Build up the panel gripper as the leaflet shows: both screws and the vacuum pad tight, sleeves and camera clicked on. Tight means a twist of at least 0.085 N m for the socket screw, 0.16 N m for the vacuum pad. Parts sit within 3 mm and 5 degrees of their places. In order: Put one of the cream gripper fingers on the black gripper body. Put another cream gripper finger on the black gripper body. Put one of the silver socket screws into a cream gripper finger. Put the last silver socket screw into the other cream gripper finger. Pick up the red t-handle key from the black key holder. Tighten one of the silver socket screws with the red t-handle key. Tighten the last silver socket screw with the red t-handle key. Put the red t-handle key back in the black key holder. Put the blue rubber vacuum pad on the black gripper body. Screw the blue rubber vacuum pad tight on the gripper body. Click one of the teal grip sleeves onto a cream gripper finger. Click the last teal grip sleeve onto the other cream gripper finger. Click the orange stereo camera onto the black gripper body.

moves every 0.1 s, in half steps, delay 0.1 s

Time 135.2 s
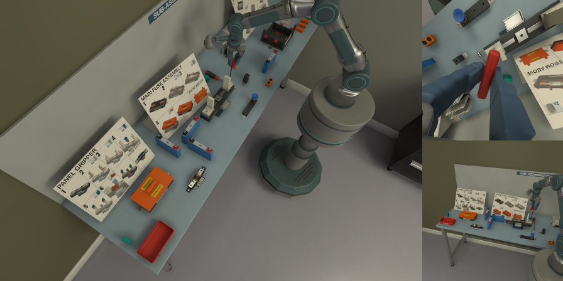C561 R541765515501600500404501472017e623659493

R508498494500378500500
R509498496500378500500
R512498497500378500500
R513496500500378500500
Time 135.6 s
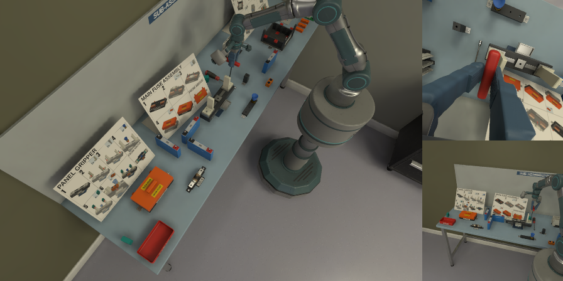C561 R542765514500600501460501408017e624657492

R512496503500378500500
R511496504499378498500
R511496504499378498500
R509498505500378500500
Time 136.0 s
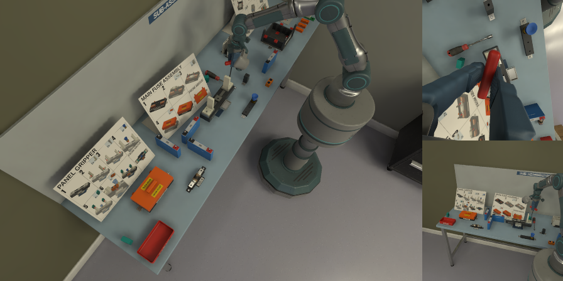C561 R544765514499600501545501411017e626656492

R508498507500378500500
R506498508502378499500
R503498507502378499500
R502496508501378502500
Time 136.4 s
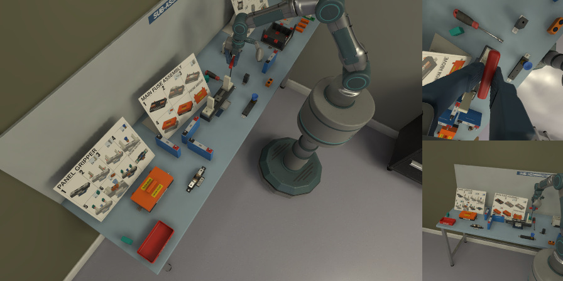C561 R545765516499600500597501477017e627656493

R502496508500378500500
R500496509500382500500
R498498505503402501500
R499498503501428502500
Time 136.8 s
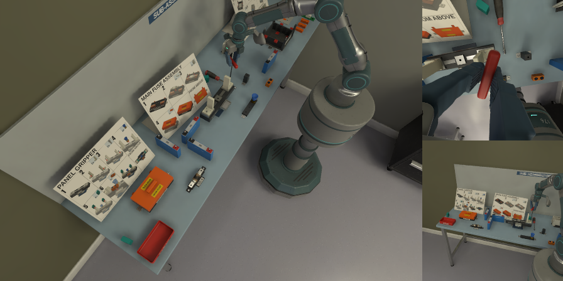C561 R545765517500600499581501559017e626657494

R503496501501462502500
R504496500500486500500
hold
R502498499
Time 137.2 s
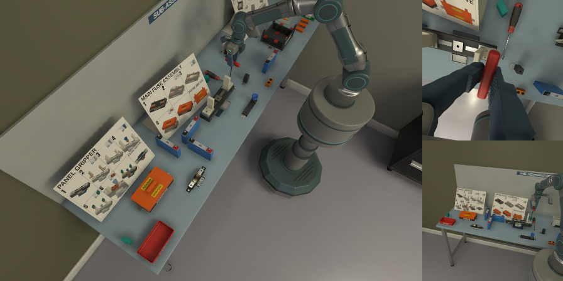C561 R544765518500600499556501583017e626657494

R502504499
R504510500
R504508500498498501500
R504502500500498500500
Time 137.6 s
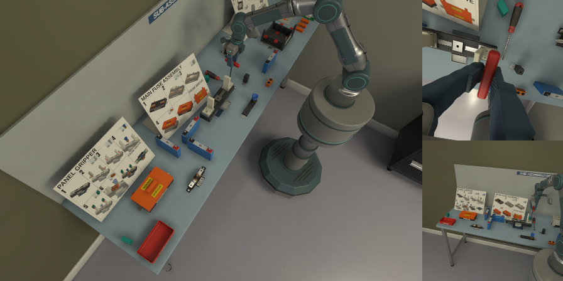C561 R544767518500600499556501583017e625657494

hold
hold
R506500499500524500500
R508500498498554501500
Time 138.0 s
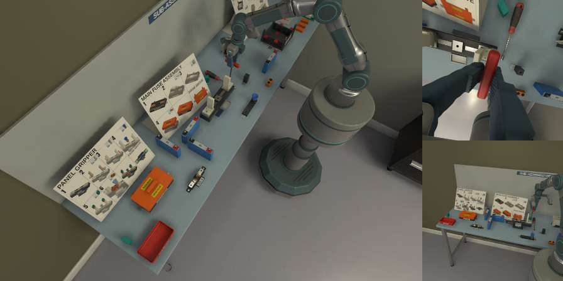C561 R544767518499600499555501583017e625657494

R507500497498586501500
R506500495500608500500
R506500493500620500500
R505500491498624501500
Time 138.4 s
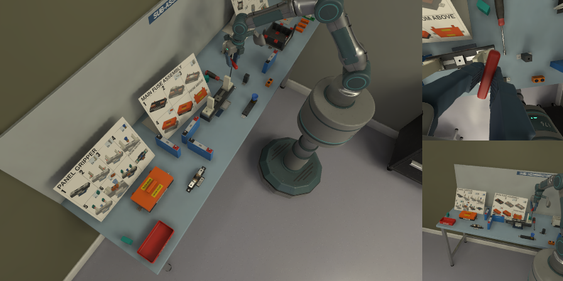C561 R545767517499600500590501543017e626656494

R503500492498624501500
R501500493498624501500
R498500492498624501500
R497500493501624502500
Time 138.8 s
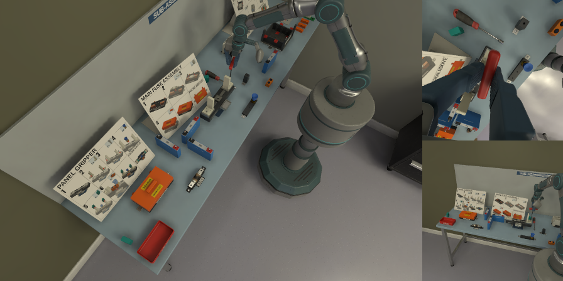C561 R545767515499600501591501458017e626656493

R496500495501624502500
R496500495501624502500
R496500500499624503500
R494502501501624502500
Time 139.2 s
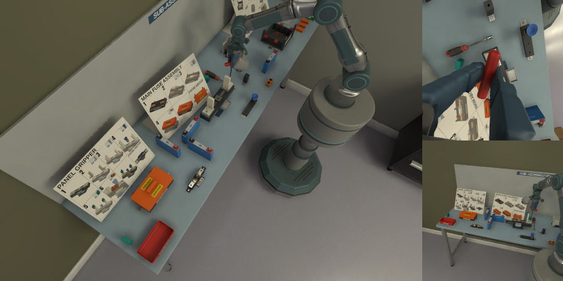C561 R544767514501600501525501403017e625657492

R495502503501624502500
R495502504503624501500
R496502506504622503500
R497502508503624501500
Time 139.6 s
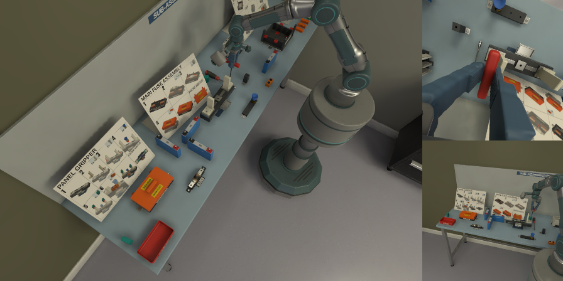C561 R542767514502600500442501419017e623659493

R500502509503624501500
R501502511503624501500
R504502509503624501500
R504502509504624500500
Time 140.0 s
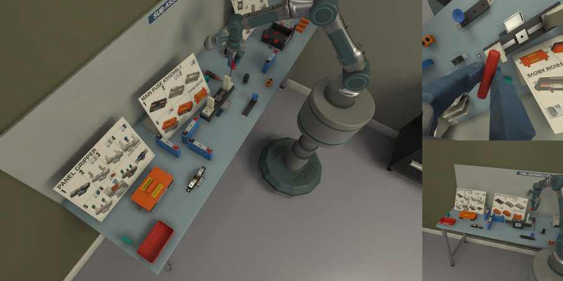C561 R541767516502600499400502492017e622660494

R506502508504624498500
R509502509502624499500
R511502508502624499500
R512502506502620499500
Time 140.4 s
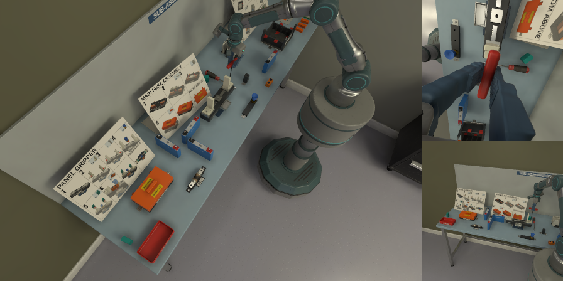C561 R541767517501600498430502572017e623659495

R511502504501598497500
R510502502501572497500
R507502501501540497500
hold
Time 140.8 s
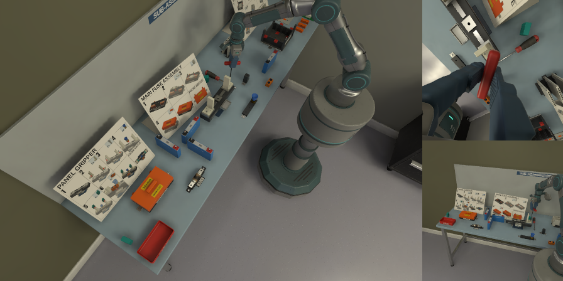C561 R543767518499600498493502600017e624658495

hold
R504500500502502499500
hold
hold
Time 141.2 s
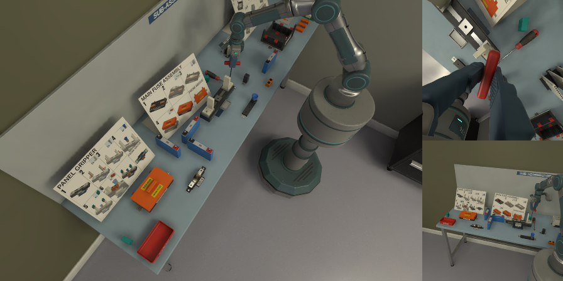C561 R543767518499600498500502600017e624658495

R504494500
R504488500500496500500
R504486500500474500500
R502488499500448500500
